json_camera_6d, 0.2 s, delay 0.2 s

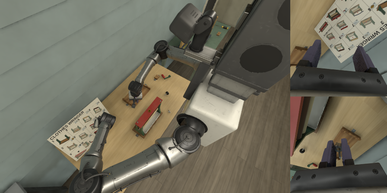R -74 30 1084, -4 53 85, -99 6 -9, 16. L -275 185 885, -43 34 84, -90 -25 -36, 74. Base. Camera 1203, 4 -53 -85
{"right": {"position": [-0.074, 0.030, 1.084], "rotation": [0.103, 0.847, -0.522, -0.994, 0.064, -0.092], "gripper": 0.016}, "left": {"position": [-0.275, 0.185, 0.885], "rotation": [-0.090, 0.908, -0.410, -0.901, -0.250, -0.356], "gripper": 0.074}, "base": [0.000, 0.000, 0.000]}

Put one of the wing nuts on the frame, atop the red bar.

{"right": {"position": [-0.063, 0.112, 1.029], "rotation": [0.390, 0.792, -0.470, -0.920, 0.310, -0.241], "gripper": 0.000}, "left": {"position": [-0.275, 0.185, 0.885], "rotation": [-0.090, 0.908, -0.409, -0.900, -0.250, -0.356], "gripper": 0.074}, "base": [0.000, 0.000, 0.000]}
